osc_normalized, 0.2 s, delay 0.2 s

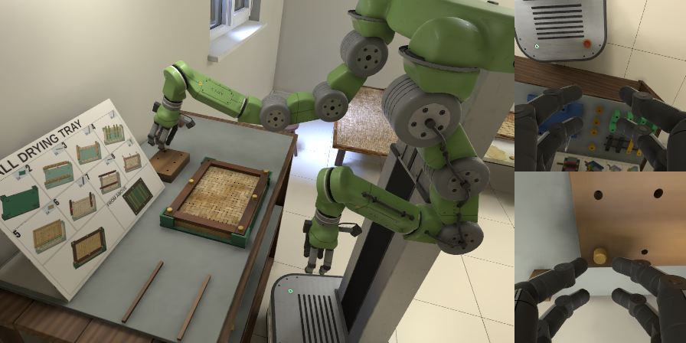R 679 -213 76, 30 -8 -95, 26 97 0, 23, tips 18 -19 147, 18 19 146, -18 20 147, -18 -20 146. L 193 190 -9, 0 0 -100, 7 100 0, 35, tips 19 25 146, 18 -25 147, -18 -25 147, -18 25 147. Base. Camera 410 785 665, -6 -83 -56, -100 0 10

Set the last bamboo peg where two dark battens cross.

[0.000, 0.002, -0.007, 0.000, 0.000, 0.000, 0.80, 0.000, 0.012, 0.000, 0.000, -0.019, 0.000, 0.000, -0.012, 0.000, 0.000, 0.019, 0.000, 0.000, 0.000, 0.000, 0.000, 0.000, 0.000, 0.45, 0.000, 0.000, 0.000, 0.000, 0.000, 0.000, 0.000, 0.000, 0.000, 0.000, 0.000, 0.000, 0.000, 0.000, 0.000]
